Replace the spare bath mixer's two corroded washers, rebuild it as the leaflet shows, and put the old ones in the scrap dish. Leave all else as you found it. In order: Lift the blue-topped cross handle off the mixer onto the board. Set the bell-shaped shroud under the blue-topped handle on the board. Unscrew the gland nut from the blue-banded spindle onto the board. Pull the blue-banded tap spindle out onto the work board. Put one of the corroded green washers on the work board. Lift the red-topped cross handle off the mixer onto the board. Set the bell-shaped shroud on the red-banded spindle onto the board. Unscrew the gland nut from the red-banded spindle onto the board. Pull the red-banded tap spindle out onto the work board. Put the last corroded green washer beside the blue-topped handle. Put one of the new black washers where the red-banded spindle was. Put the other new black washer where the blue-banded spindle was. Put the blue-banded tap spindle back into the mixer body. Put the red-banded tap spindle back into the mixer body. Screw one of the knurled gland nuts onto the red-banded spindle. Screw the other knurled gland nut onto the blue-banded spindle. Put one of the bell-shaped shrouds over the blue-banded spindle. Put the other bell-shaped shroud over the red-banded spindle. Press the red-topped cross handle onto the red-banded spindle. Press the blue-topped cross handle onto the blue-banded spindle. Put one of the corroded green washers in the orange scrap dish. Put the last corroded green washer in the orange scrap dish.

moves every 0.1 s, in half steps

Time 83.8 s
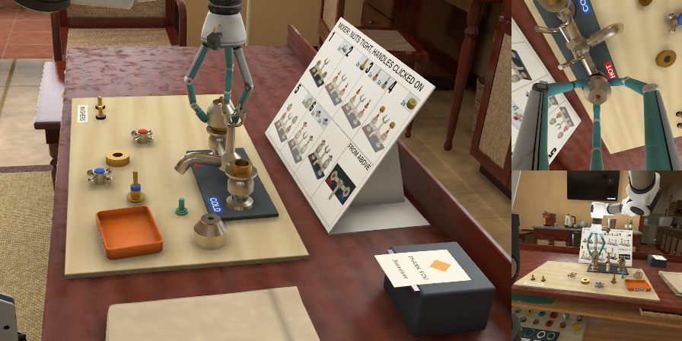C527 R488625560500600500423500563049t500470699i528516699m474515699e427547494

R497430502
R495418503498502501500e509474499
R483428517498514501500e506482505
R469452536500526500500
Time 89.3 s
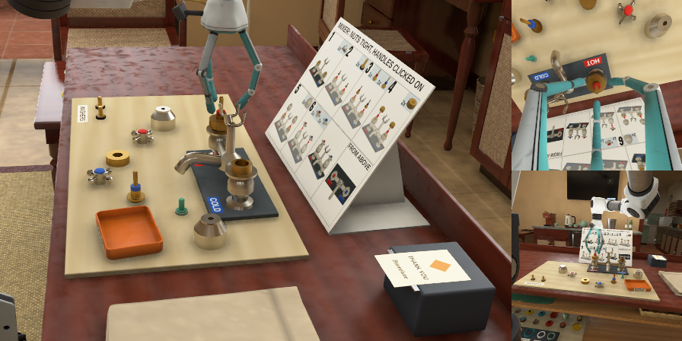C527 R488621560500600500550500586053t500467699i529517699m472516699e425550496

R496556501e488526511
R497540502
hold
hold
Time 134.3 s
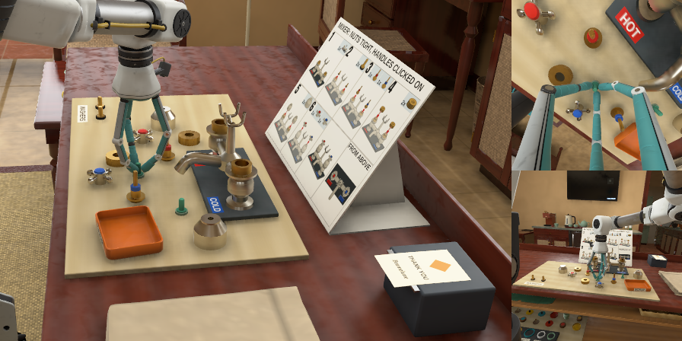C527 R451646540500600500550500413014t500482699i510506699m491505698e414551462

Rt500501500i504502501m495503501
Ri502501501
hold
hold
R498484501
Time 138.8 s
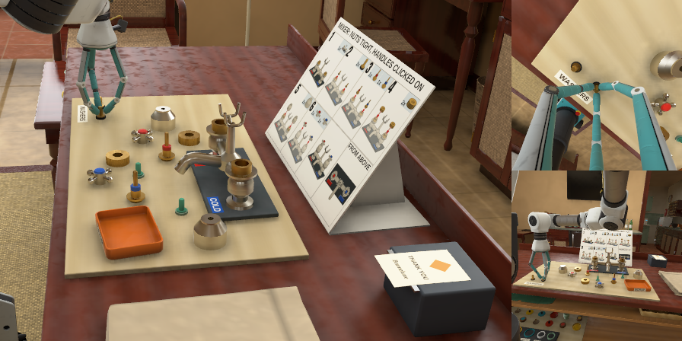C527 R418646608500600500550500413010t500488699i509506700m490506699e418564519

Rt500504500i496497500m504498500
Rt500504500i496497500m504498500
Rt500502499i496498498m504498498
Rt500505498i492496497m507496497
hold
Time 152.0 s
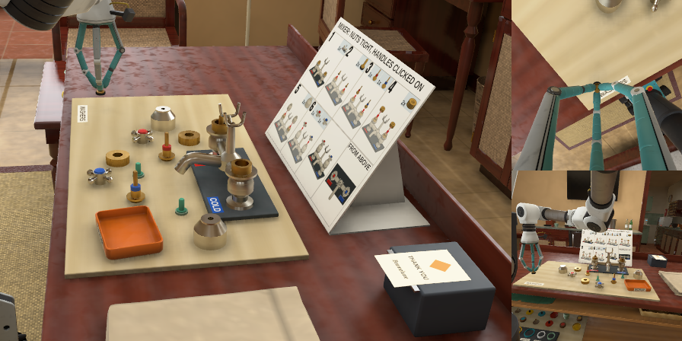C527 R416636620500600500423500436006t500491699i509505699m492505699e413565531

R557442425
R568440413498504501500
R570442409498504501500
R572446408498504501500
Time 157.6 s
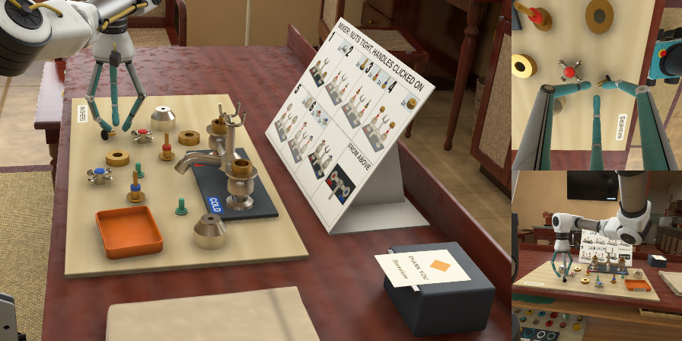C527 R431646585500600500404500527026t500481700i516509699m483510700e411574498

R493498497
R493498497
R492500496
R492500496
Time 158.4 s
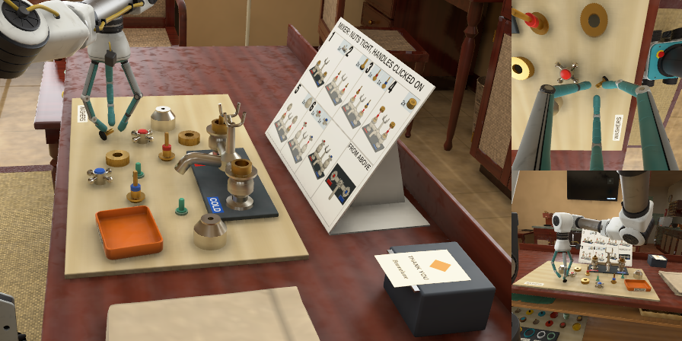C527 R429645583500600500404500527026t500481700i516510699m483510700e411574496

R492502496
R492502496
hold
hold
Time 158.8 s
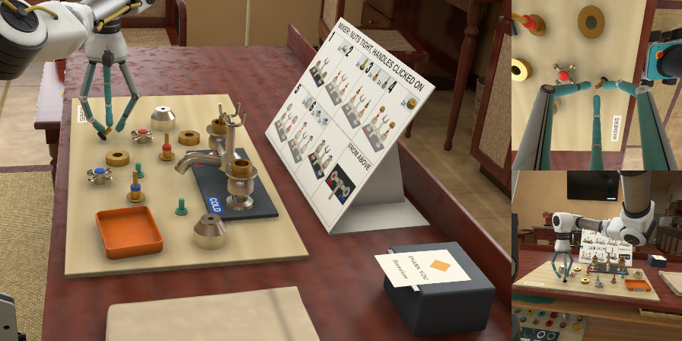C527 R429645583500600500404500527026t500481700i516510699m483510700e410574495

hold
hold
R497502500
R496502498i501500501
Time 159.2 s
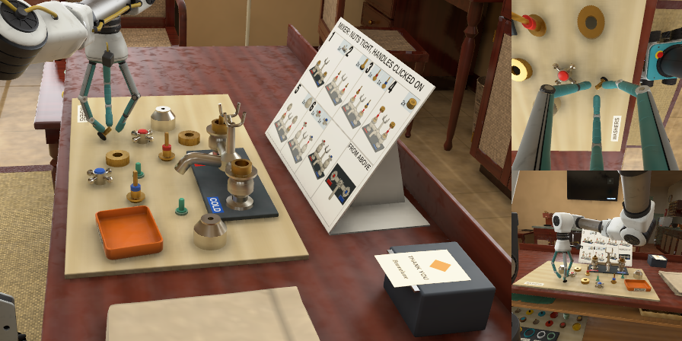C527 R429645582500600500404500527026t500481700i516510699m483510700e410574495

R492504496
R492504496e494506495
R492504496
R492504496
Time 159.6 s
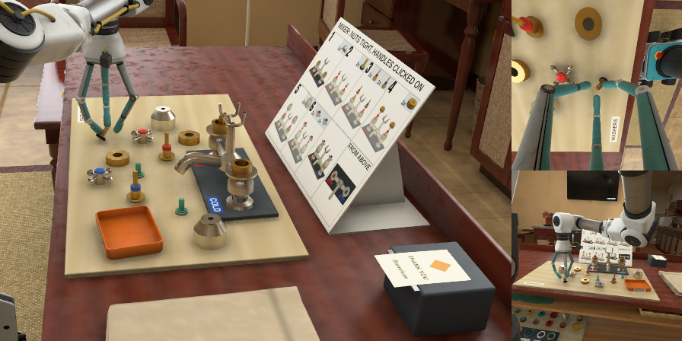C527 R428645582500600500404500527026t500481700i517510700m483510700e409575494

R492506496
R493506497i500500499
R495506496
R495506496
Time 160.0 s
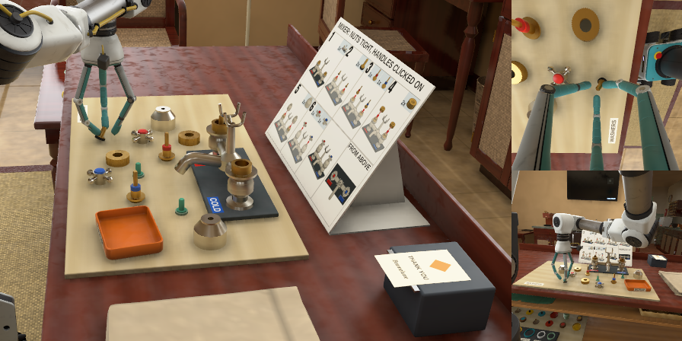C527 R427646581500600500404500527026t500481700i517510699m483510700e409575493

R495506496
R493506497
R493508497
R493508497
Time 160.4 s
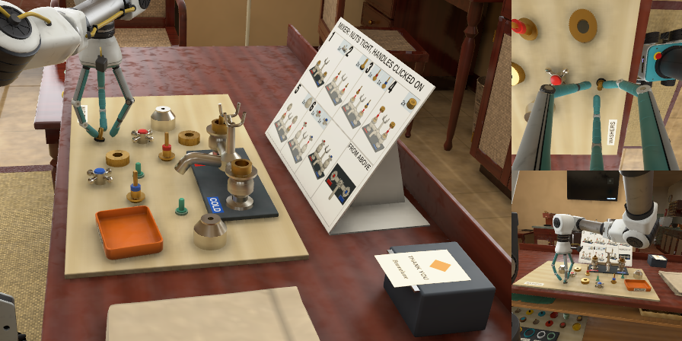C527 R426647580500600500404500527027t500481700i518510699m483510700e408576492

R496506498i499499501
hold
R496496498
R494486499
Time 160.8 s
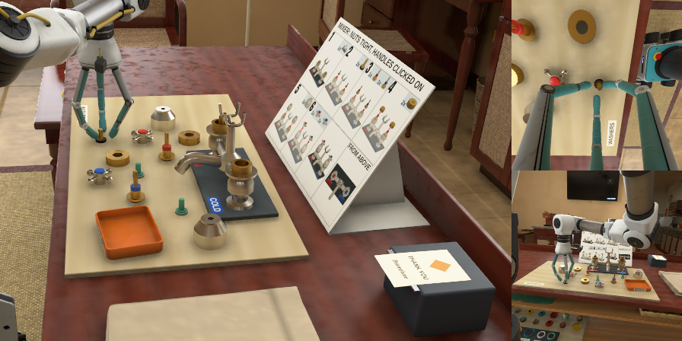C527 R426647579500600500404500527026t500481700i517509700m483510700e408576492

R496456501
R498432501t500503500i498499500m502499500
R495436496t500505499i493497498m506497498
R487458492t500502500i498499500m502499500
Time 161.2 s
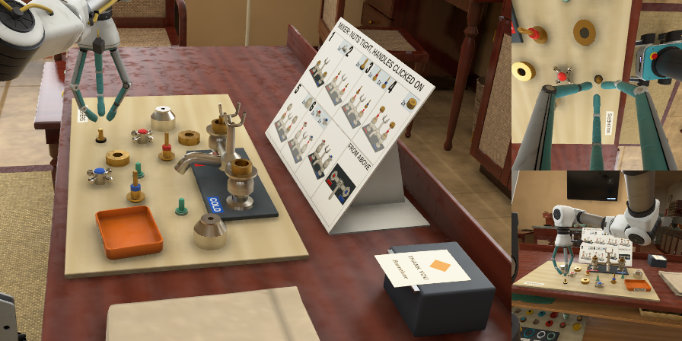C527 R425637579500600501404500527018t500484699i513508699m487508699e411573491

R487480492
R492488496
R497494500i501501500
hold
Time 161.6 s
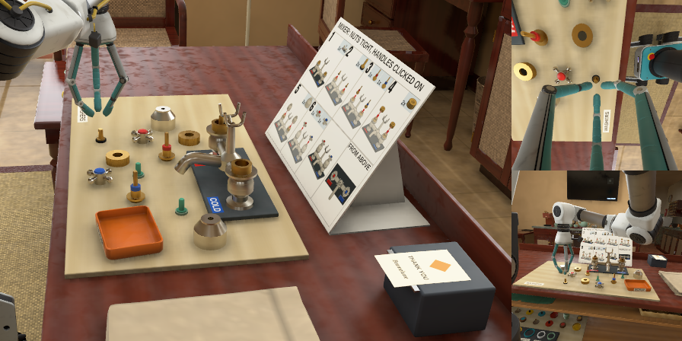C527 R424634578500600500404500527021t500483700i514508700m486508700e411572490

R498500501
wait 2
R500532500
R502562496
R502570496
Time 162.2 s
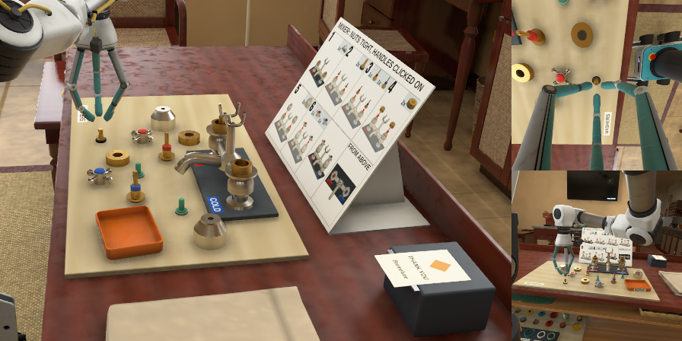C527 R424639578500600500404500527021t500483700i514509700m486508700e410573490

R500554497499500498500
R498530501
hold
hold
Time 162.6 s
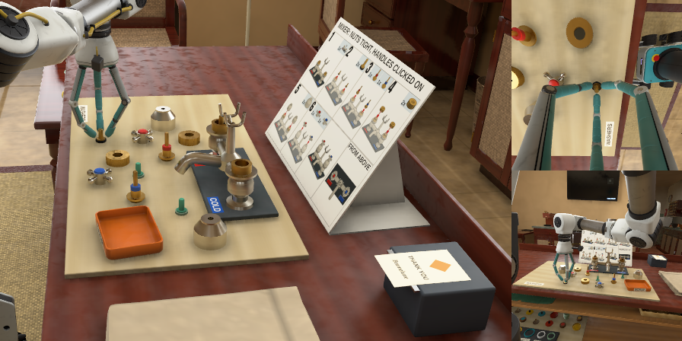C527 R425646577500600500404500527021t500483700i514509700m486508700e408575490

Rt500503500i497498500m503498500
Rt500505500i495497500m504497500
Rt500505500m505497500
Rt500505500i495497500m505497500
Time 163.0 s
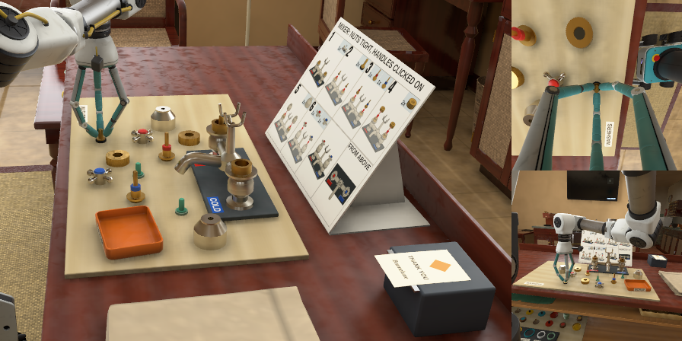C527 R425646577500600500404500527010t500488700i510506700m490506700e408575490

Rt500505500i495497500m505497500
Rt500505500m505497500
Rt500503499i496497498m504498498
Rt500506497i492495496m508496496
hold
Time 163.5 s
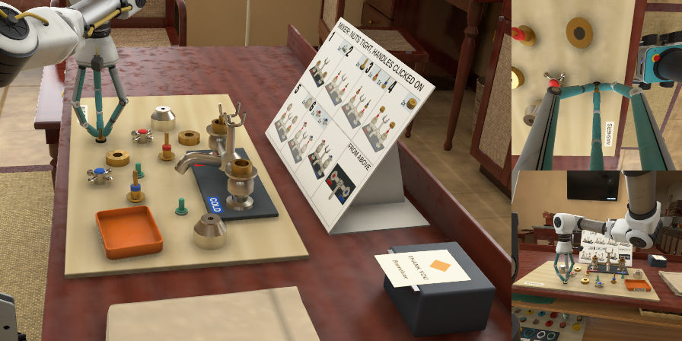C527 R425646577500600500404500527007t500490700i508505700m492505700e408575490

Ri493496497
Rt500505498
hold
hold
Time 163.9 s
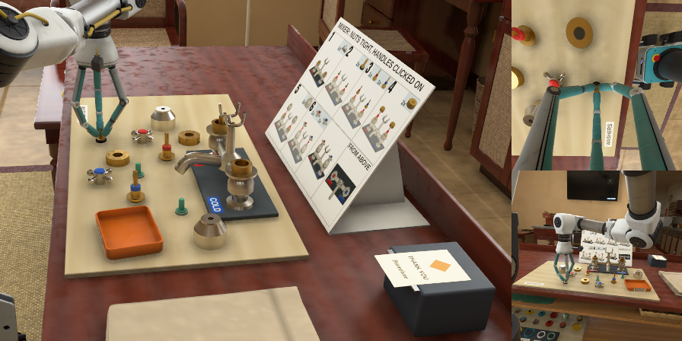C527 R425646577500600500404500527006t500490699i508505700m492505700e408575490

R498484501
R498468501
R498460501
R498464501
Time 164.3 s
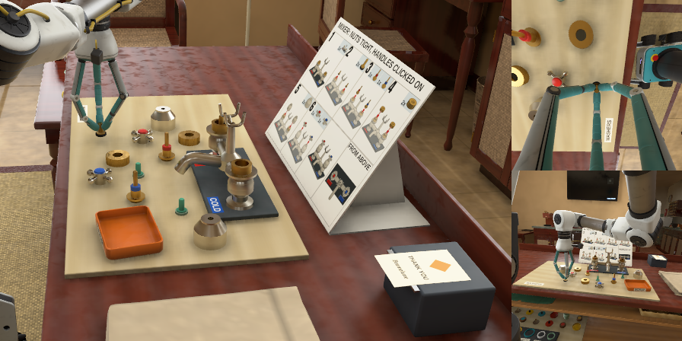C527 R425642577500600500404500527006t500490699i508505700m492505700e409574490

R498476501
hold
hold
hold
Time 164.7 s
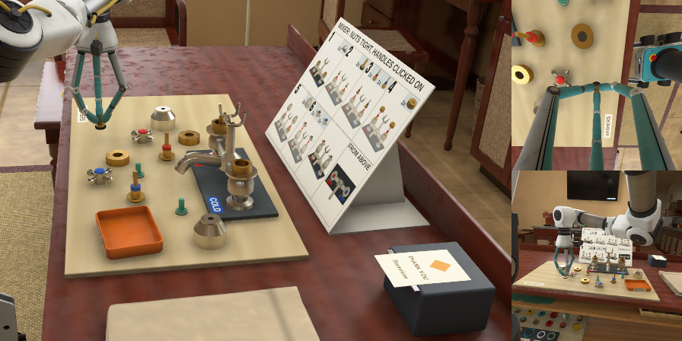C527 R425639577500600500404500527006t500490699i508505700m492505700e410573490

R505480494500492500500
R518460485500482500500m507495497
R540440467500478500500
R559432451500476500500
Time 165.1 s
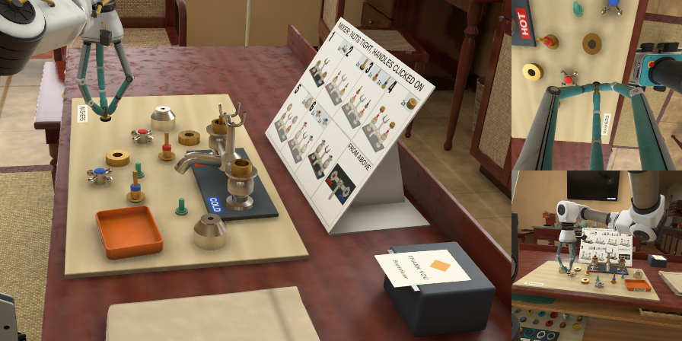C527 R430631574500600500402500518006t500490699i508505700m492504700e413569487

R574432438498478501500
R580438433498476501500
R584444431500476500500
R584448428500476500500
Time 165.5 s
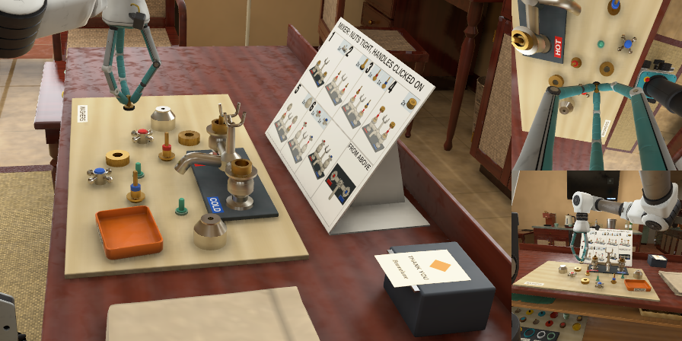C527 R445620561500600500400500503006t500490699i508505700m492504700e417560479

R586452427500478500500
R587456426500478500500
R589462425500478500500
R591466424499476498500
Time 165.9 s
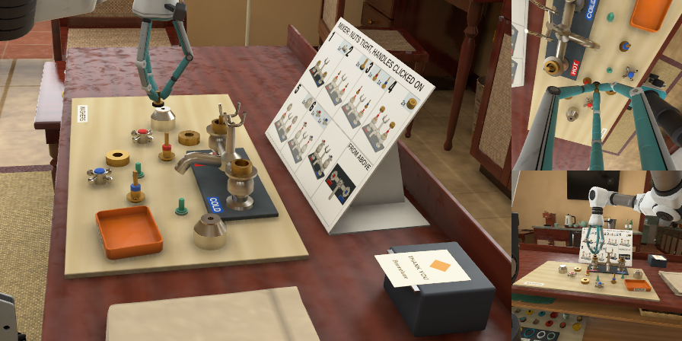C527 R461612548500600500401499489006t500490699i508505700m492504700e418552471

R591470424499476498500
R591472424499478498500
R592478423500478500500
R592486423499478498500
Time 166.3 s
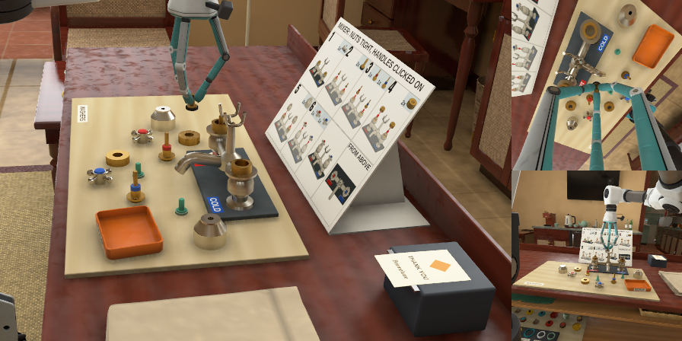C527 R478608534499600500403499475006t500490699i508505700m492504700e420545467

R592498423499476498500
R591512424499476498500
R582532430500476497500
R569552442500478497500
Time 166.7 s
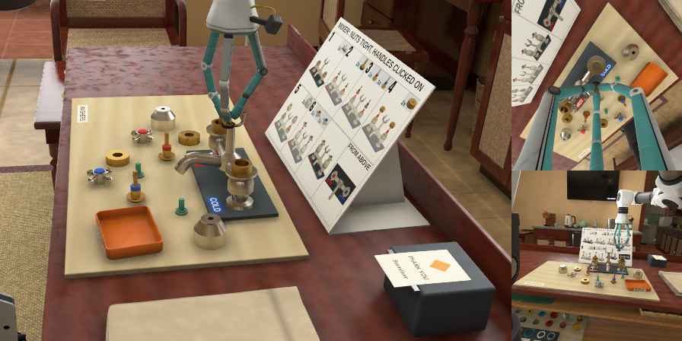C527 R494611521499600500408499461006t500490699i508505700m492504700e422541468

R546562460499478498500
R524562478499478498500
R509548491499484498500
R500532497
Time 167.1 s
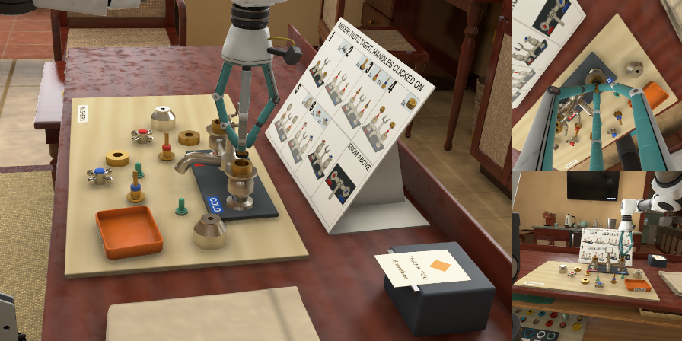C527 R500621516499600500413499450006t500490699i508505700m492504700e422543471

R498516501
hold
hold
hold
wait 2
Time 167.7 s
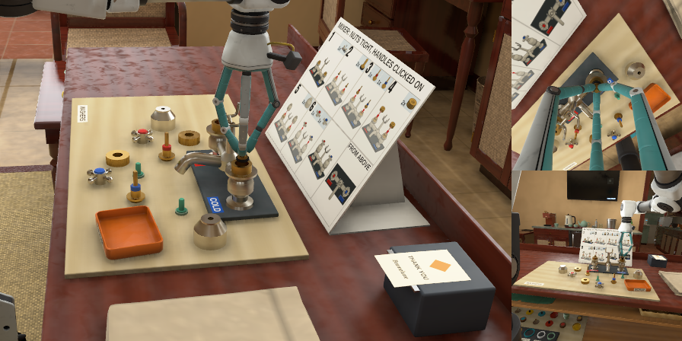C527 R500622516500600500413500450006t500490699i508505700m492504700e422544472

R496498501
hold
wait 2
R497502502
R498506504
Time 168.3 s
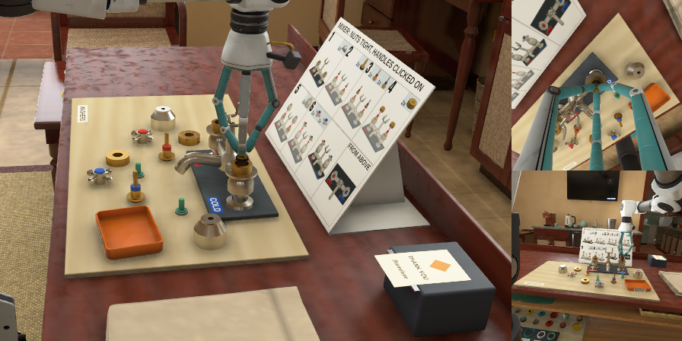C527 R499622516500600500413500450006t500490699i508505700m492504700e422544471

R498510504
R498512501
R497512500
R497510500
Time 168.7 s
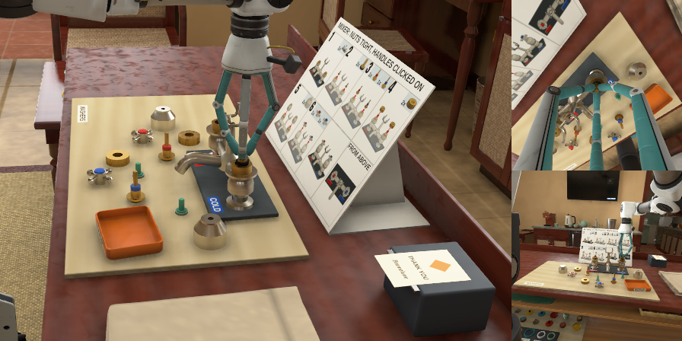C527 R500624517500600500413500450006t500490699i508505700m492504700e422544472

R496506501
hold
hold
hold
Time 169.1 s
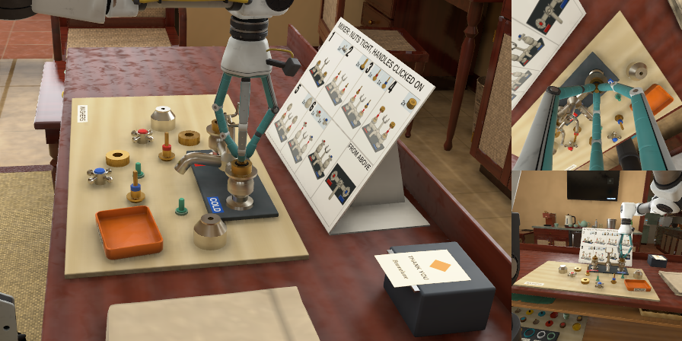C527 R499625517500600500413500450006t500490699i508505700m492504700e422545472

R498508501
R498516501t500503500i494497498m505497498
R497516502t500501500i498499499m502499499
Rt500499500i501500500m499500500
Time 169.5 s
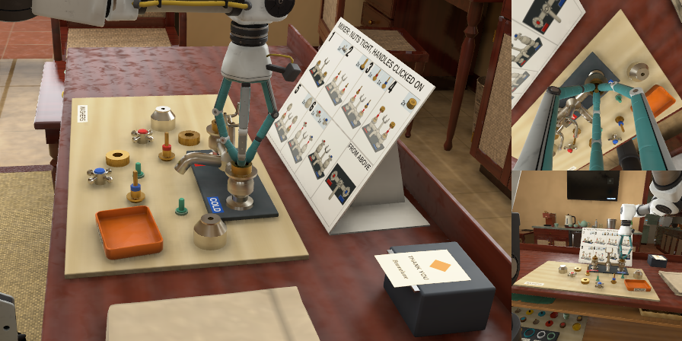C527 R500627517500600500413499450007t500490700i508505700m491505700e422545473

Rt500499499i501501500m499501500
Rt500498500i502501500m498501500
Rt500497500i502501500m498501500
Rt500495500i505503500m495503500
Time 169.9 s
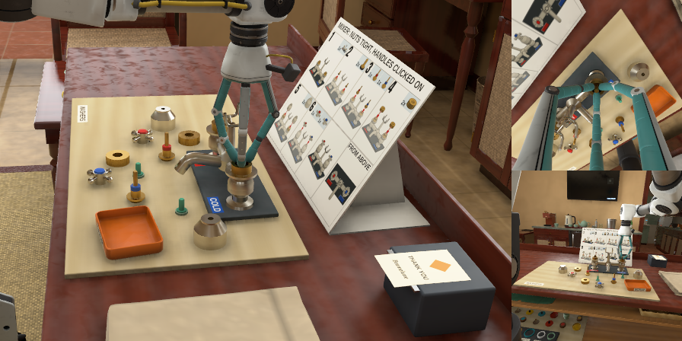C527 R500627517500600500413500450011t500487699i510506700m490506699e422545473

R497500500t500494500m494504500
Rt500497500i505503500m494504500
hold
Ri502501500m499500500
Rm501499500
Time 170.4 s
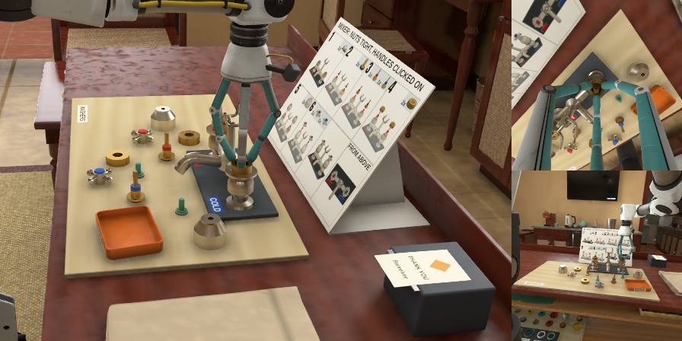C527 R500627516500600500413500450023t500483699i515509699m484509699e422545473

Ri501500500m502499500
Ri500499500
hold
Ri499500500
R497496502
R497480502
R494462502t500497500i503501500m498501500
R474454501
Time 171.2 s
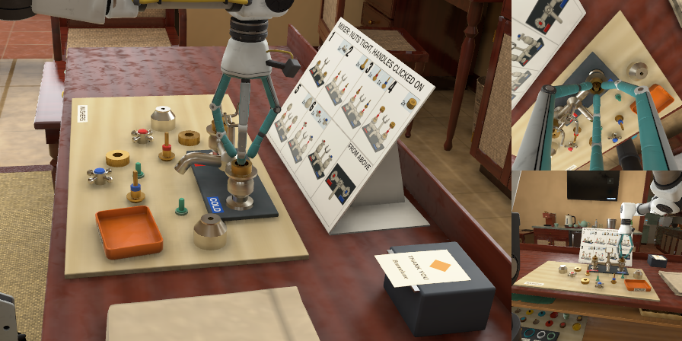C527 R499624517500600500413500450022t500483699i515509699m485509700e422544472

R448460503t500497500i503501500e479502456
R413478505i501501500
R390494507
R375510507
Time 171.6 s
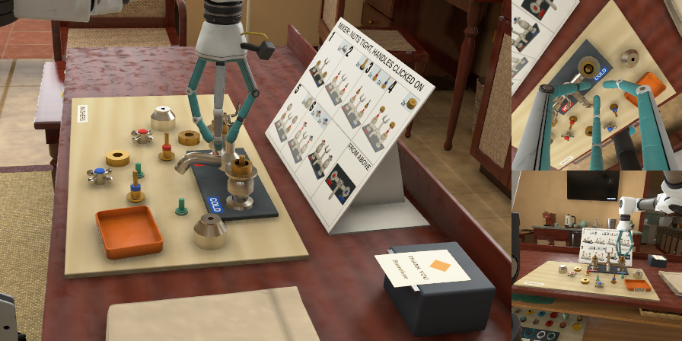C527 R487619517501600499413500450028t500480699i518510699m483510700e417545461

R371520508501500502500
R373530507
R378538508
R397544507
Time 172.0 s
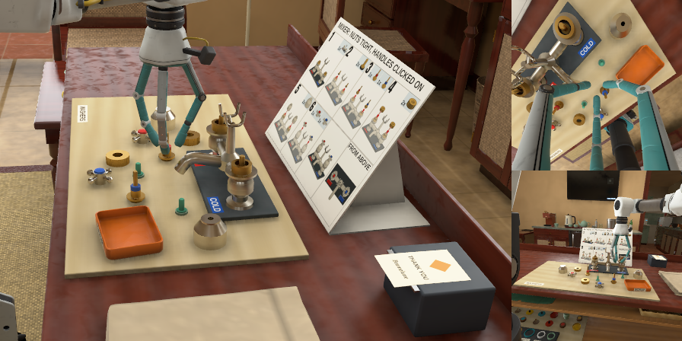C527 R465624518501600500413501450028t500480699i518510700m483510700e408547449

R419548506
R447544505
R468536503
R487522502
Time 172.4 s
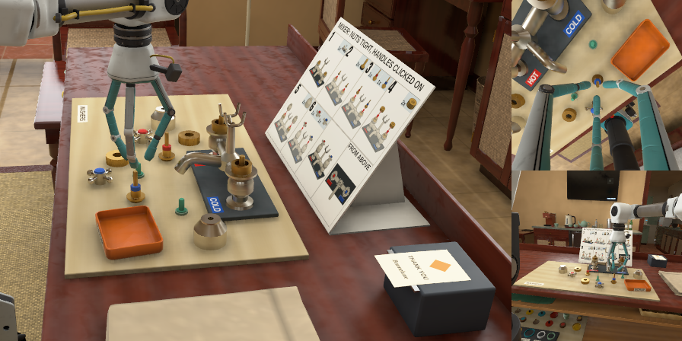C527 R454631519500600500413500450028t500480699i518510700m483510700e404549446

hold
hold
hold
R498524501
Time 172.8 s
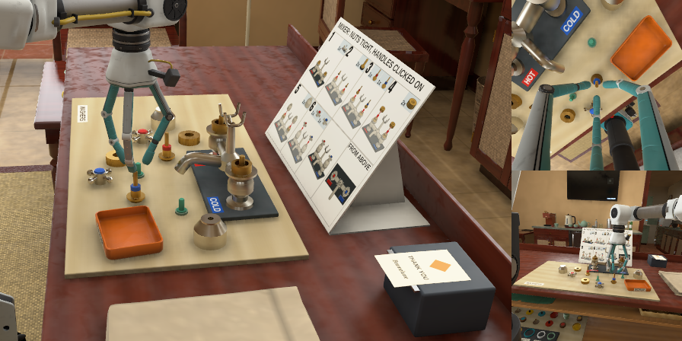C527 R453633519500600500413500450028t500480699i518510699m483510700e403550446

R500546500
R497564500
R498566501
R497554500
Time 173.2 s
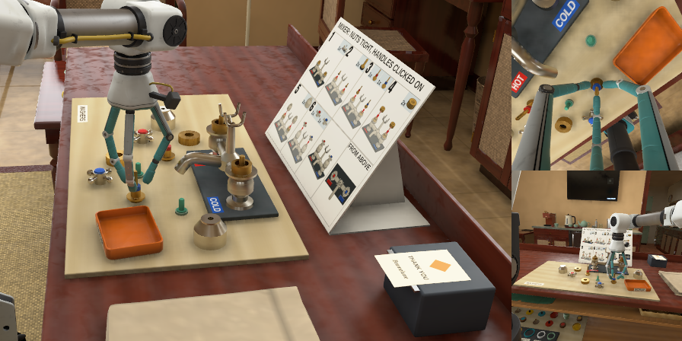C527 R453644519499600500413499450028t500480699i518510700m483510700e403553447

R498538501
R498522501
hold
hold
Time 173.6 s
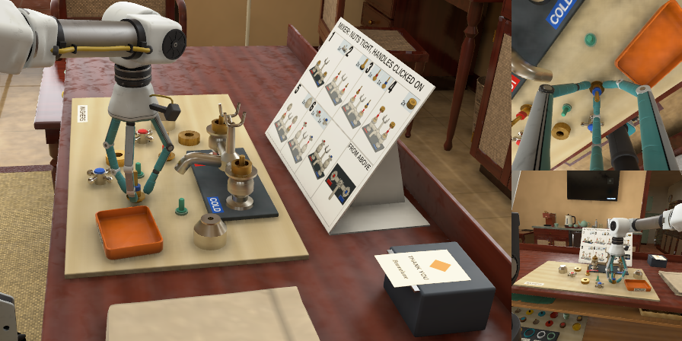C527 R453647519500600500413500450028t500480699i518510700m483510700e402555448

Rt500502500i498499500m503498500
Rt500505500i496498500m505497500
hold
Rt500505500i496497500m505497500
Rt500505500i499500500m501500500
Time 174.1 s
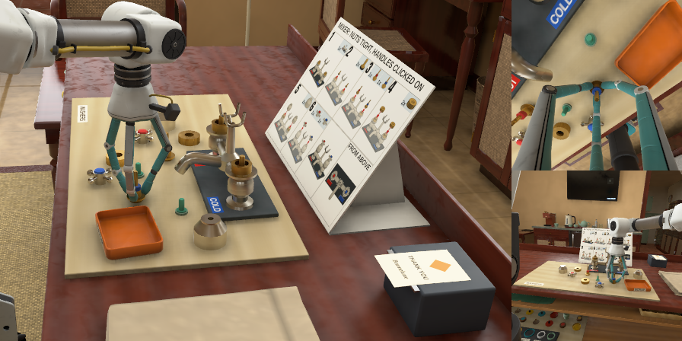C527 R453647519500600500413500450019t500485699i515509700m487507700e402555448

hold
Rt500503499i495497498m506497498
Rt500506497i489493496m511493496
Rt500507496i488492495m513492495
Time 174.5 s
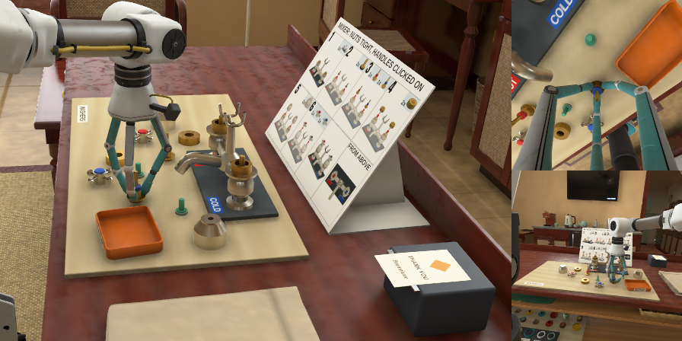C527 R453647519500600500413500450019t500486699i515509700m487508700e402555448

Rt500508497
hold
Ri488493496
hold
